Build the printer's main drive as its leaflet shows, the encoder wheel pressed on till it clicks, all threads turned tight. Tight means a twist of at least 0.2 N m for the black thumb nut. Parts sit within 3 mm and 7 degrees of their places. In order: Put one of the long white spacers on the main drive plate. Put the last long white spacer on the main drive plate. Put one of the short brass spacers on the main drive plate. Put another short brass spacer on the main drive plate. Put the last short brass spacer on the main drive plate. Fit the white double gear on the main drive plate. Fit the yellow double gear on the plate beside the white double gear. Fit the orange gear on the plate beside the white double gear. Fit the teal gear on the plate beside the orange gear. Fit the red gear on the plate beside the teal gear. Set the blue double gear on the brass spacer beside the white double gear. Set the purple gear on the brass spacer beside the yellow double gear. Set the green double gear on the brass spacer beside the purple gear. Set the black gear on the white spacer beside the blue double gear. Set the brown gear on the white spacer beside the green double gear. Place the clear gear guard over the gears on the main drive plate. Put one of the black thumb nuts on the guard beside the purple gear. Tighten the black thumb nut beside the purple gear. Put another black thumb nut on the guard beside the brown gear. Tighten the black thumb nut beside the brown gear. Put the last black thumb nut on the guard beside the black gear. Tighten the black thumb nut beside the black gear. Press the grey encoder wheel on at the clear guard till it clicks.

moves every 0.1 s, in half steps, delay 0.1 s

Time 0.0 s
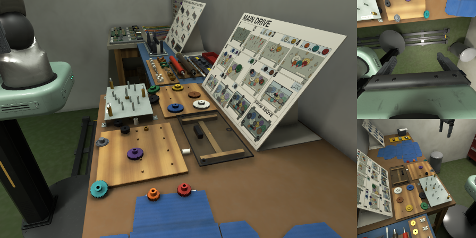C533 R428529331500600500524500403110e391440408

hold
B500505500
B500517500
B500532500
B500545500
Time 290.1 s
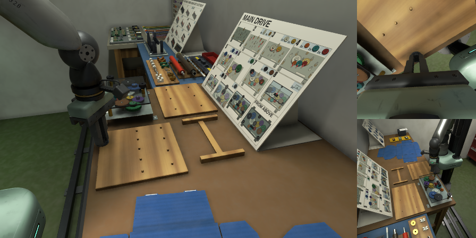C533 R451591361500600501472501404013e408469313

R501462506
R502440523500496500500
R505428544500494500500
R507430563498492501500
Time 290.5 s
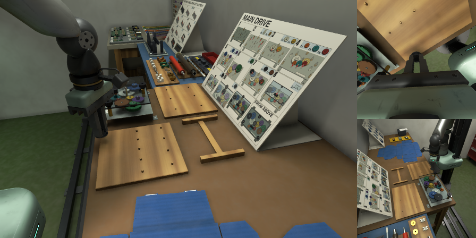C533 R451583364500600501473501404013e408467308

R510440579498488501500
R513462593500486500500
R513482600502486499500e491536579
R513496604502484499500e494544587
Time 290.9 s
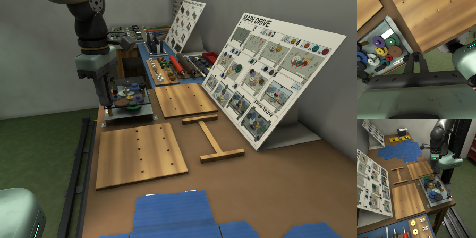C533 R453570381500600500482500402013e407470315

R513500604500484500500
R514502597500486500500
R512504587503488501500
R508504565503490501500
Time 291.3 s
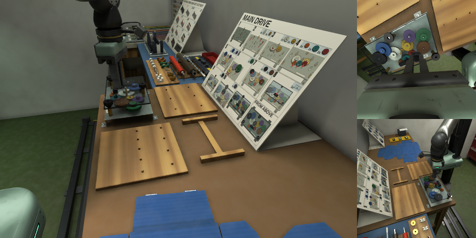C533 R456569403500600499493499400013e408481333

R505504540502494499500
R502502519
hold
hold
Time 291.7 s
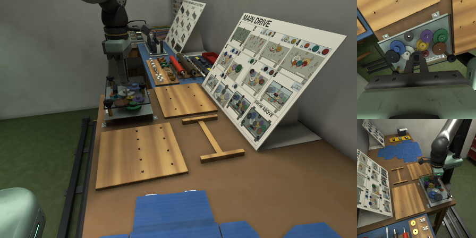C533 R457570413500600500498500400013e410486340

hold
R500510500
R500522500
R500522500
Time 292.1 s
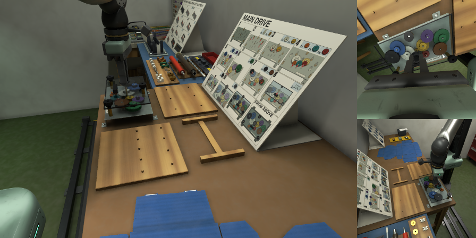C533 R457572413500600500498500400013e410486340

R501516502
R500514500
R500512500
R500506500
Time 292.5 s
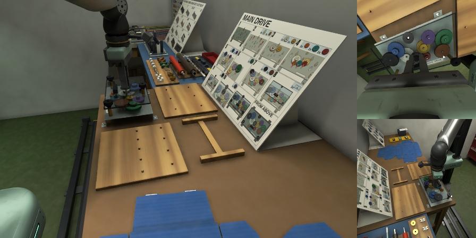C533 R457576414500600500498500400013e410487342

hold
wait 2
R500506500
R500512500
R500514500
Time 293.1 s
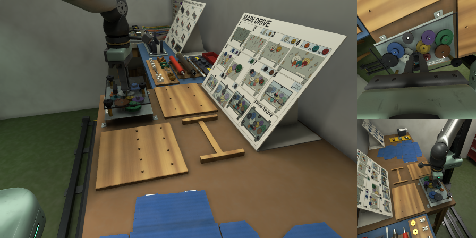C533 R457576414500600501498501400013e410488342

R500520500
R500526500
R500530500
hold
hold
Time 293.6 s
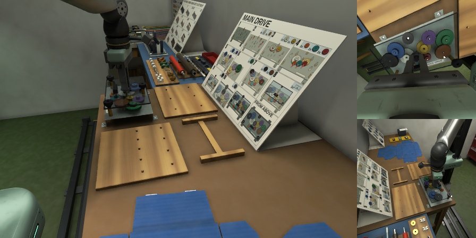C533 R457577414501600501498501400013e410488342

R500520500
R500512500
R500504500
R500498500
